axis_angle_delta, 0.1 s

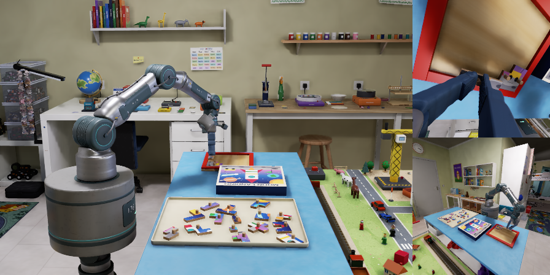R 399 544 846, 6 -29 -96, 20 -94 30, 10. Base. Camera 754 -1665 1475, -16 96 -24, 99 17 -1

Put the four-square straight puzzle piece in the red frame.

position: -0.1 0.0 -0.5; rotation: 0.94 -0.18 0.28 0.9; gripper: 0.9
